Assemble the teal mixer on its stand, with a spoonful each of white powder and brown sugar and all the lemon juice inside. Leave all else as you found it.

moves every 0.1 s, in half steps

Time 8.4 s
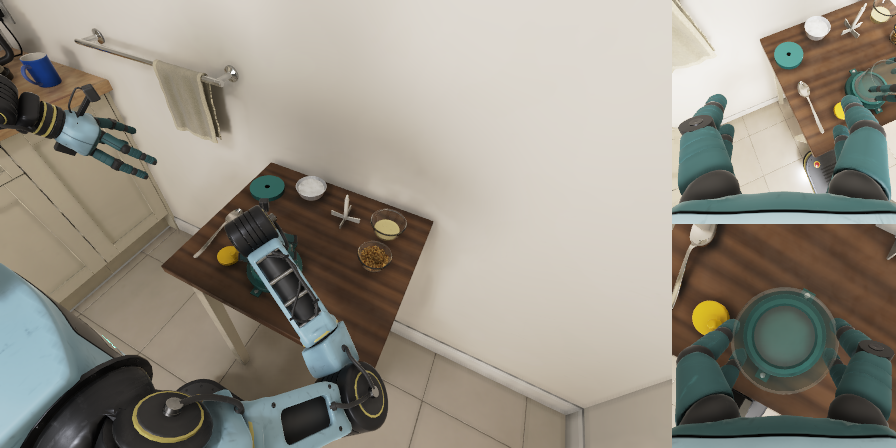C549 R469651357497588547600501505089t519449631i519554631m481552632r481449632e512635276 L398605389552573544563503422112t519566631i519434631m481434631r481566631e310611352

R500512497
R500510497
R500506497t500518501i501471500m501471499r501527499
Rt500506501i500490501m500490501r500509501
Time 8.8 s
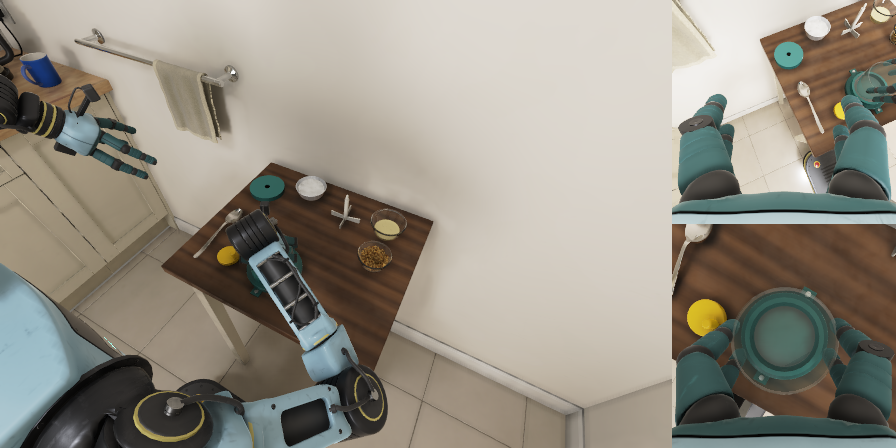C549 R469652357497588547600501505089t519449631i519554631m481552632r481449632e512635275 L398605389552573544563503422112t519566631i519434631m481434631r481566631e310611352

Rt500499500i500501500m500501500r500499500
Rt500497500i500503500m500503500r500497500
Rt500495500i500505500m500505500r500495500
Rt500487500i500511500m500512500r500488500
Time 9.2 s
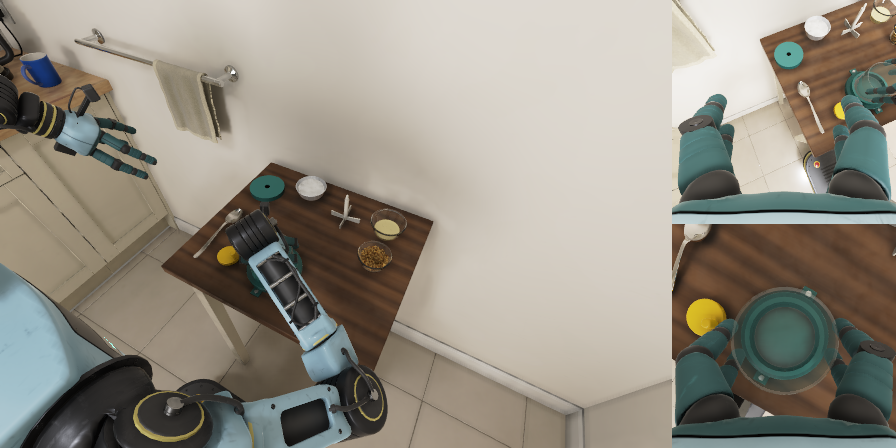C549 R469653357497588546600501505096t519445631i519557631m481555631r481445631e512635275 L398605389552573544563503422112t519566631i519434631m481434631r481566631e310611352

Rm500510500
R499500498t500494500i500505500m500506500r500493500
hold
Ri500498500
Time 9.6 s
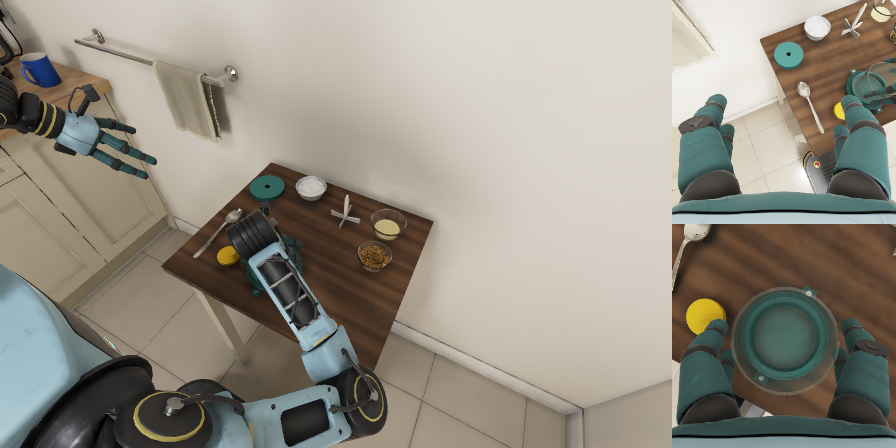C549 R469653357497588547600501505112t519435631i519565631m481565631r481436631e512635274 L398605389552573544563503422112t519566631i519434631m481434631r481566631e310611352

hold
hold
R501490494
R501482492
R504464488
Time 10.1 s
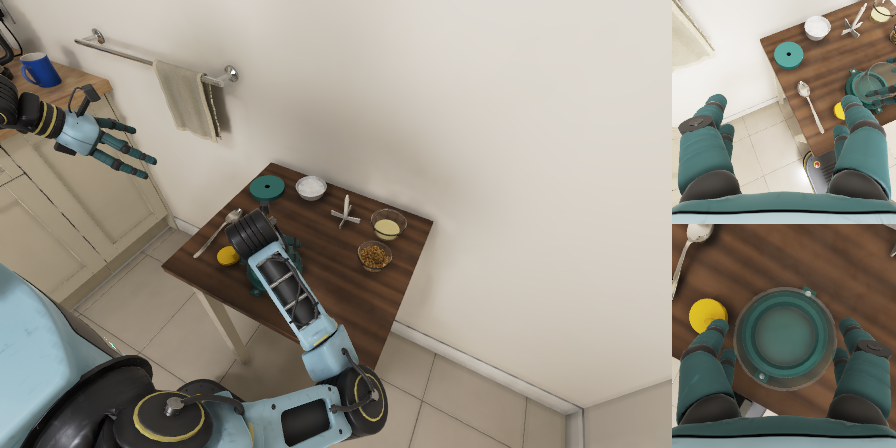C549 R469651356497588547600501505112t519435631i519564631m481565631r481436631e512635275 L398605389552573544563503422112t519566631i519434631m481434631r481566631e310611352

R506450488t500506500i500494500m500495500r500505500
R517440500t500512500i500488500m500489500r500511500
R529440516501500502500t500512500i500488500r500511500
R547446543503500500500t500511499i500489499m500490499r500510499
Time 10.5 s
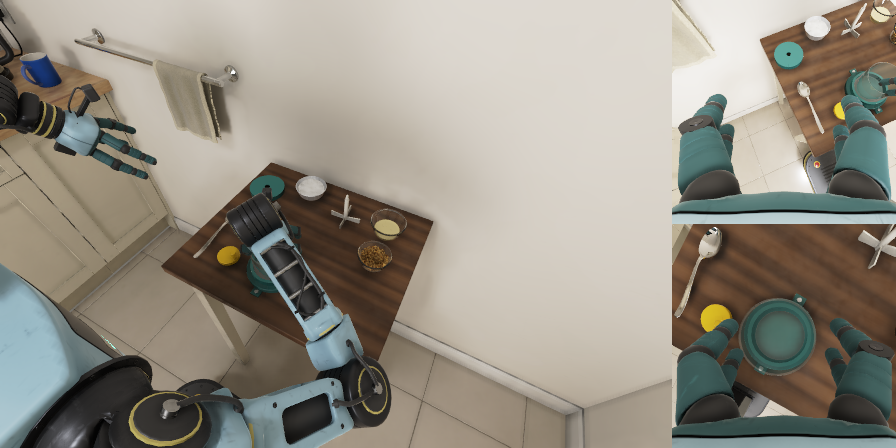C549 R473641358496588547600501505090t519447631i519553631m481555632r481445632e513632278 L398605389552573545563503422112t519566631i519434631m481434631r481566631e310611352

R561456562t500511499i500489499m500490499r500510499e509466530
R574468577504500499500t500512500i500488500m500490500r500510500e508464531
R580476586t500513500i500487500m500489500r500512500
R582484589504500499500t500513500i500487500m500488500r500512500
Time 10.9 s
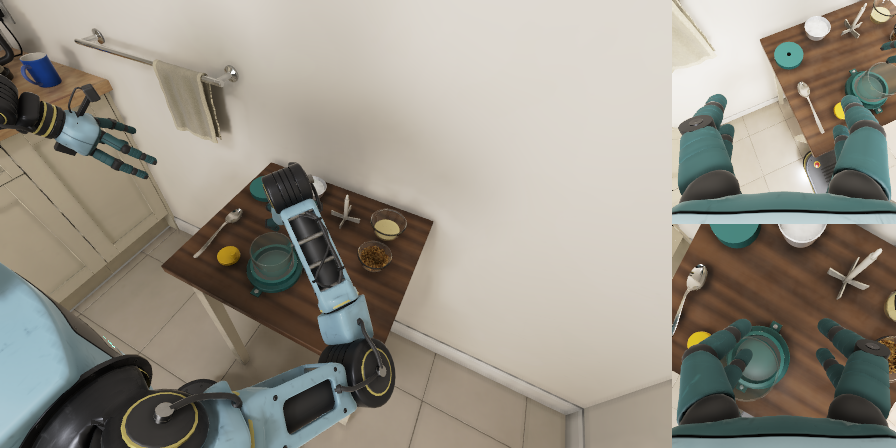C549 R485636372496588548600502505063t519461631i519540631m481544631r481457631e514626283 L398605389552573545563503422112t519566631i519434631m481434631r481566631e310611352

R582488589504500499500t500512500i500488500m500489500r500511500
R582492589506500498500t500511500i500488500m500489500r500512500
R583494590t500505500i500495500m500488500r500512500
R583498590506500498500t500504500i500495500m500490500r500506500
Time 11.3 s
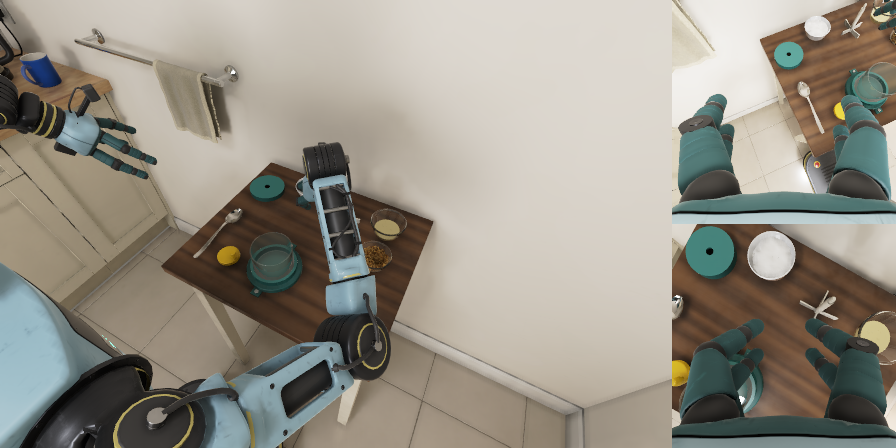C549 R500635388496587549600502506041t519472631i519529631m481531631r481470631e512621291 L398605389551573545563503422112t519566631i519434631m481434631r481566631e310611352

R582504589506502498500t500502500i500496500m500495500r500505500
R574510580i500497500m500497499r500503499
R564516570505502497500t500509498i500487497m500487497r500514497
R549516551505500497500t500503499i500495499m500494499r500506499
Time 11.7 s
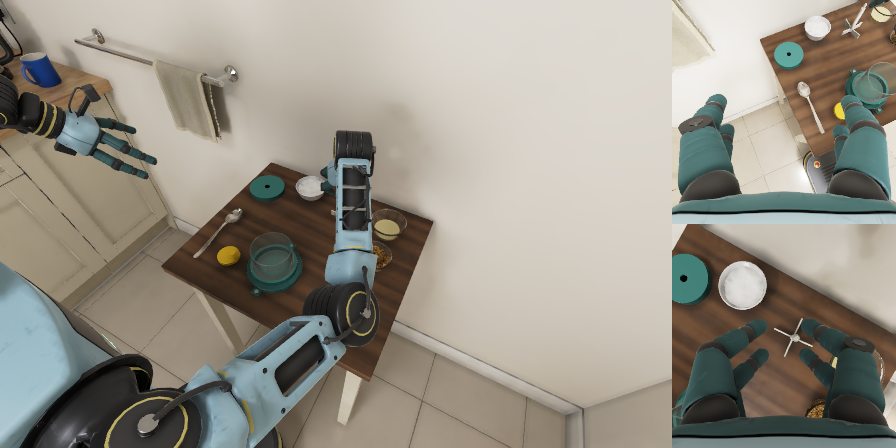C549 R512637402496586551600501506029t519478630i519523630m481523630r481477630e508614300 L398605389551573545563503422112t519566631i519434631m481434631r481566631e310611352

R533516533t500499500i500500501m500500501r500500501
R519510516i500505501m500505501r500495501
Rt500497501i500504501
hold
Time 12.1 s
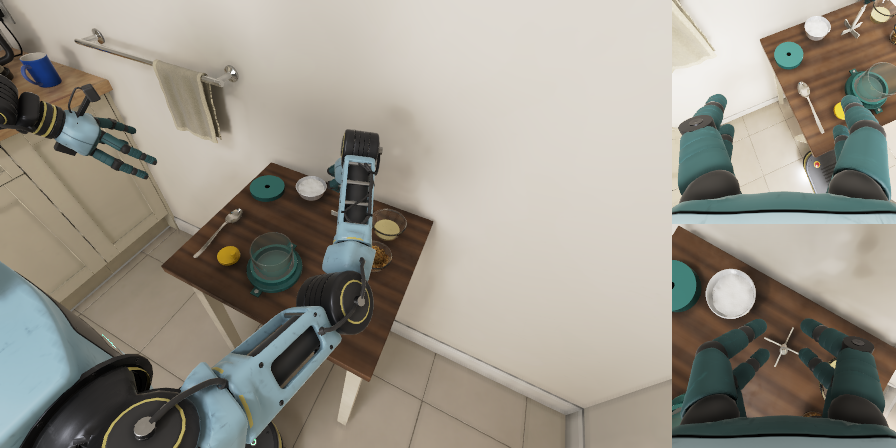C549 R515638406497585552600500506034t519475631i519525631m481525631r481475631e506611304 L398605389552573545563503422112t519566631i519434631m481434631r481566631e310611352

hold
R500506497
R500514497
R501526494502502499500
R501536494
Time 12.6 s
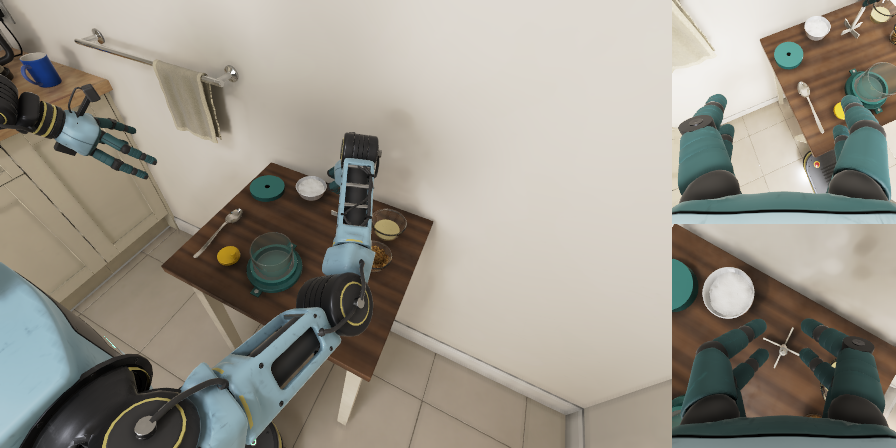C549 R515640406497585552600500506034t519475631i519525631m481526631r481474631e506612303 L398605389552573544563503422112t519566631i519434631m481434631r481566631e310611352

R501540494
R500538497
R500530497
R500518497
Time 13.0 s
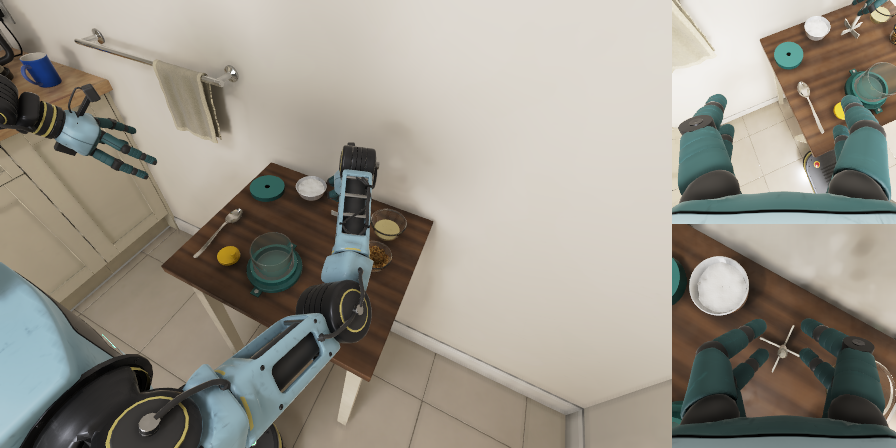C549 R516647405498585552600500505034t519475631i519525631m481526631r481474631e505615302 L398605389552573544563503422112t519566631i519434631m481434631r481566631e310611352

R500508497
hold
hold
Rt500505500i500495500m500495500r500505500
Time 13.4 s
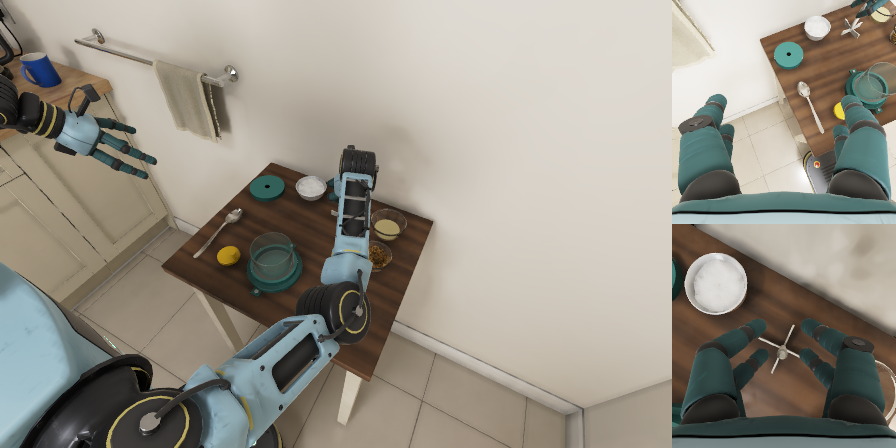C549 R516648405498585552600500505034t519475631i519525631m481526631r481474631e505616302 L398605389552573544563503422112t519566631i519434631m481434631r481566631e310611352

hold
hold
Rt500505500i500495500m500495500r500505500
Rt500505500i500495500m500495500r500504500
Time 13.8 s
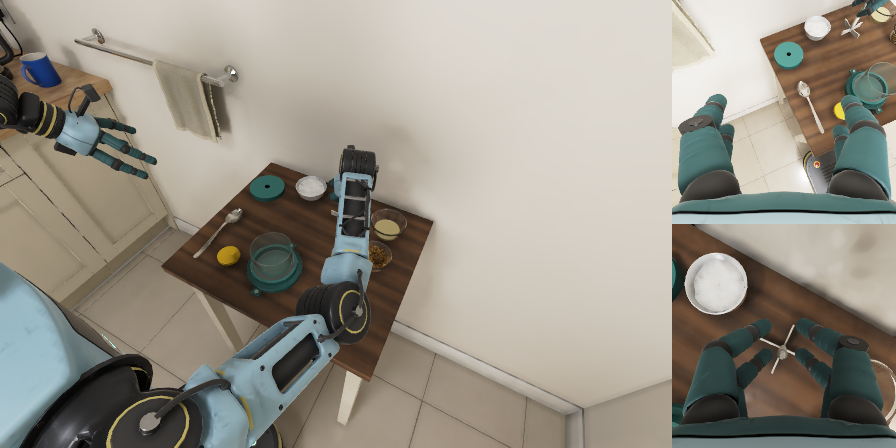C549 R516648405498585552600500505022t519481631i519519631m481520631r481480631e505616302 L398605389552573544563503422112t519566631i519434631m481434631r481566631e310611352

Rr500504500
Rt500505500i500495500m500495500r500504500
Rt500505500i500495500m500495500r500504500
Rr500504500
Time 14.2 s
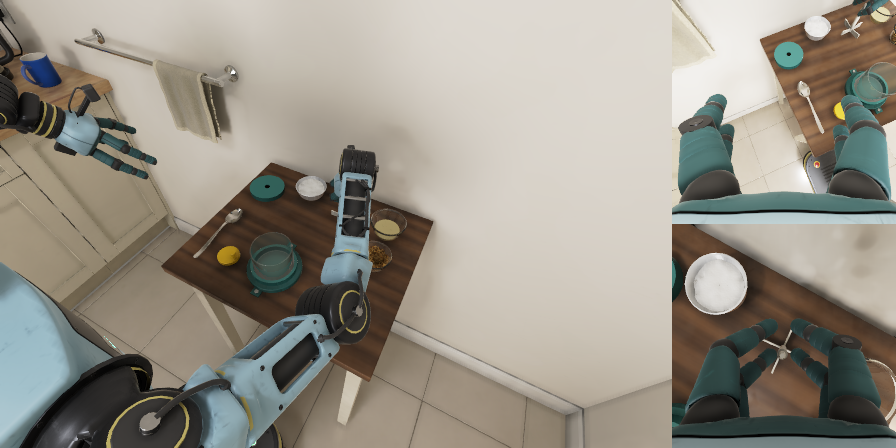C549 R516648405498585552600500505011t519487631i519514631m481514631r481484631e505616302 L398605389552573544563503422112t519566631i519434631m481434631r481566631e310611352

Rt500505500i500495500m500495500r500504500
Rt500505500i500495500m500495500r500504500
Rt500505500r500504500
Rt500505500i500495500m500501500r500499500
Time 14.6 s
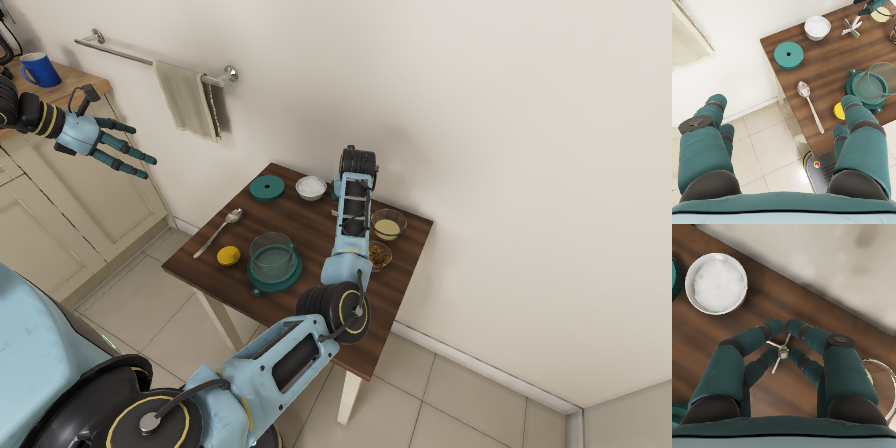C549 R516648405498585552600500505000t519492631i519509631m481512632r481487631e505616302 L398605389552573544563503422112t519566631i519434631m481434631r481566631e310611352

Rt500504500i500495500r500499500
Rt500501500i500499500m500497499r500503499
Rt500503498i500495497m500491497r500508497
Rt500503498i500495497r500508498
Rt500504498i500493497m500491497r500509497
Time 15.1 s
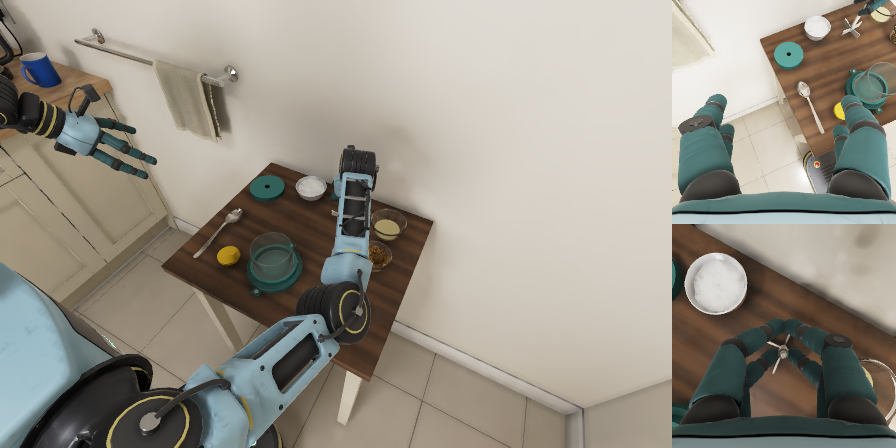C549 R516648405498585552600500505000t519494631i519507631m481511631r481487631e505616302 L398605389552573544563503422112t519566631i519434631m481434631r481566631e310611352

Rt500503499i500496498m500493498r500507498
hold
hold
R500492497
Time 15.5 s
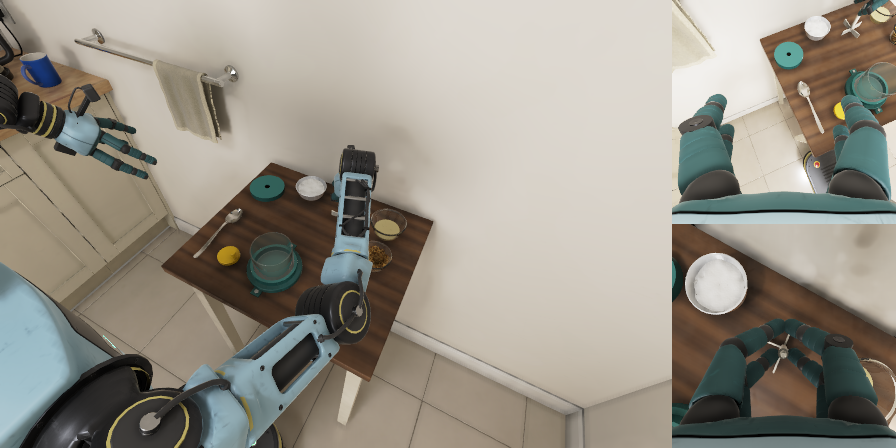C549 R516648405498585552600500505000t519495631i519507631m481511631r481487631e505616302 L398605389552573544563503422112t519566631i519434631m481434631r481566631e310611352

R499484496
R493466490t500502499e510488497
R485448482
R470430468
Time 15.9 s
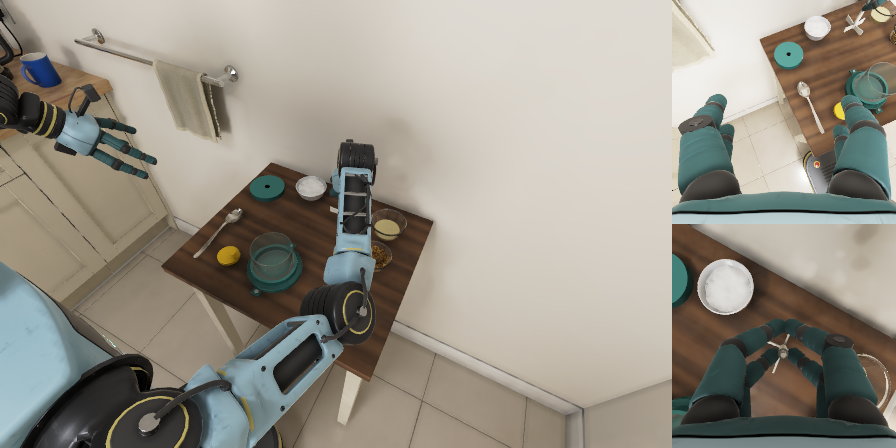C549 R514642404498585553600499505000t519494631i519507630m481511631r481487631e507615301 L398605389552573544563503422112t519566631i519434631m481434631r481566631e310611352

R455420454
R437422439t500502499
R425428425
R417438417i500497499
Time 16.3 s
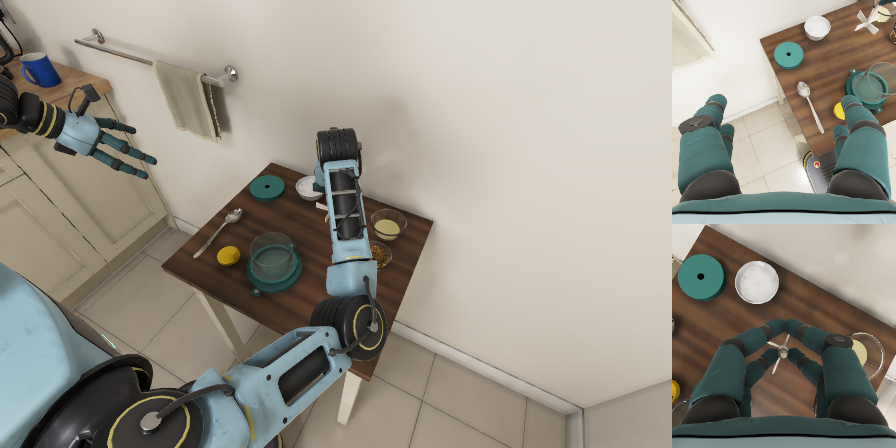C549 R503629393498585553600499505000t519494631i519507630m481511631r481487631e511616296 L398605389552573544563503422112t519566631i519434631m481434631r481566631e310611352

R413448412e518512473
R409456410
R408464408
R407472407
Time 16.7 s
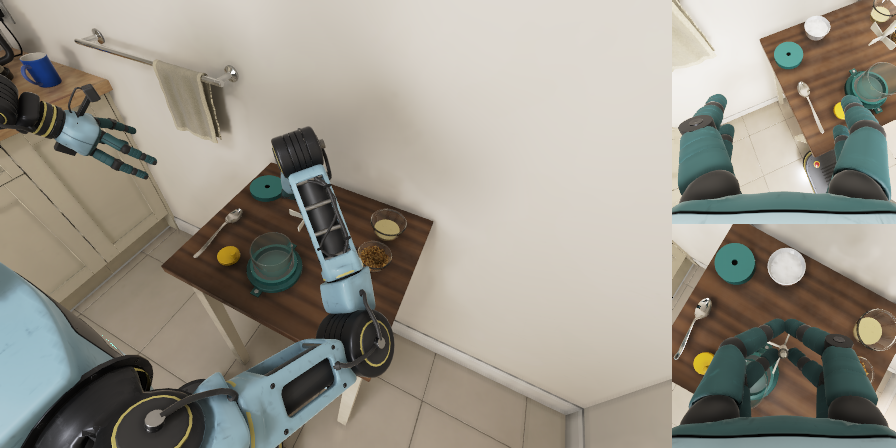C549 R487621378498584553600499505000t519494631i519507631m481511631r481487631e513618292 L398605389552573544563503422112t519566631i519434631m481434631r481566631e310611352

R408484408e505506487
R416496415e517490483
R428508426e523480481
R448516444e517486486
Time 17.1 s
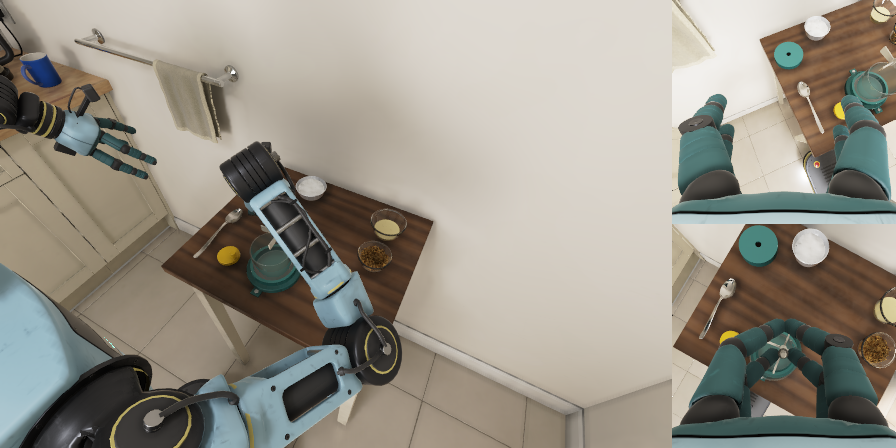C549 R473621364499585553600499504000t519494631i519507631m481511631r481487631e516618289 L397605389552573544563503422112t519566631i519434631m481434631r481566631e310611352

R466516463
R482510481
hold
R497502495
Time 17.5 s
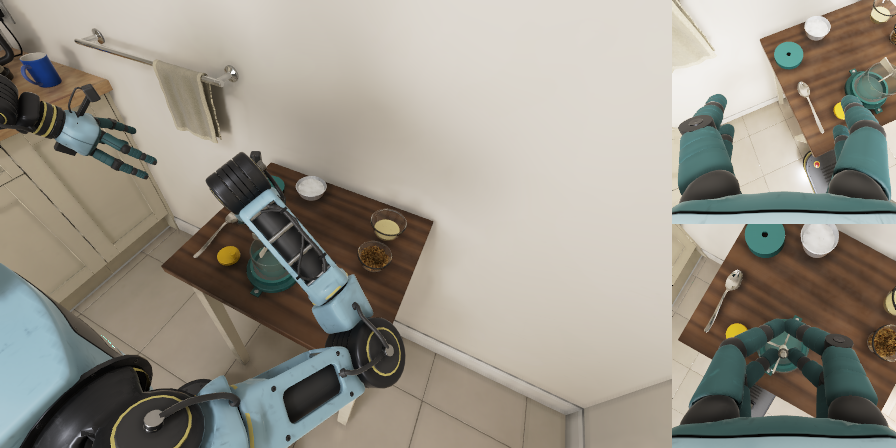C549 R470623361498585553600499505000t519494631i519507631m481511631r481487631e517618287 L398605389552573544563503422112t519566631i519434631m481434631r481566631e310611352

R499500496
hold
hold
R502502499
R502506499
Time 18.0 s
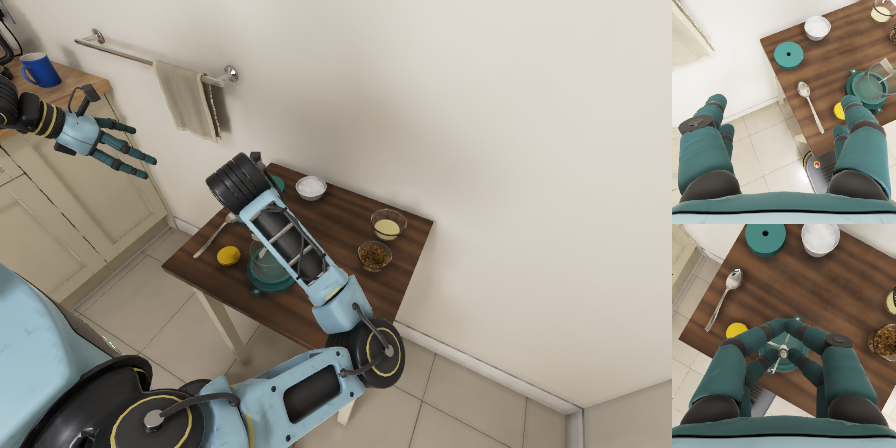C549 R470623361498585553600500505000t519494631i519507631m481511631r481487631e517618287 L398605389552573544563503422112t519566631i519434631m481434631r481566631e310611352

R500512497
R500518497
R500522497
R500528497
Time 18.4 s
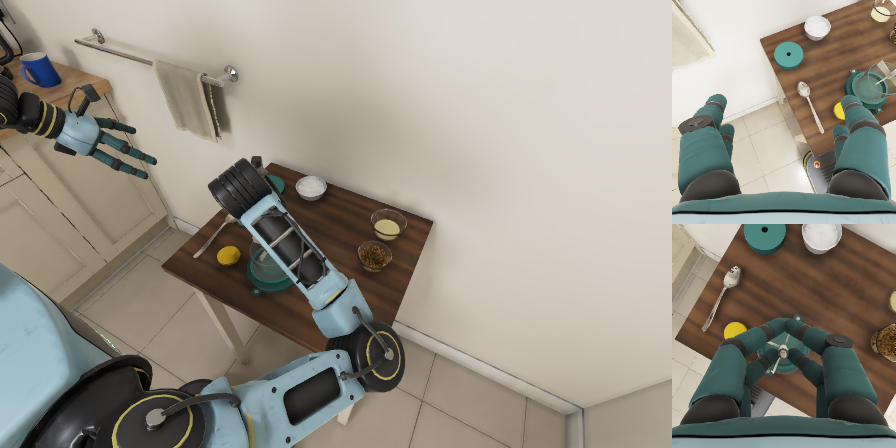C549 R470626361498585552600500505000t519494631i519507631m481511631r481487631e517619286 L398605389552573544563503422112t519566631i519434631m481434631r481566631e310611352

R500536497
R500544497
R500550497
R499554496
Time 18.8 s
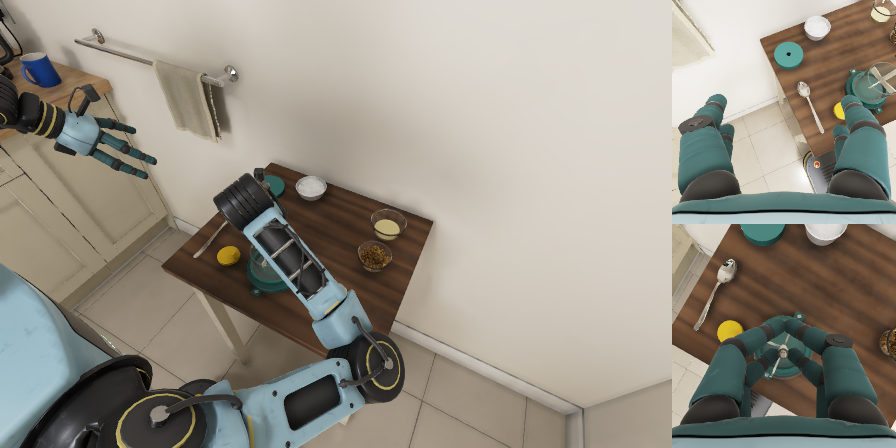C549 R470633361498585552600500505000t519494631i519507631m481511631r481487631e517623283 L398605389552573544563503422112t519566631i519434631m481434631r481566631e310611352

R499554496
R500550497
R500540497
R500530497
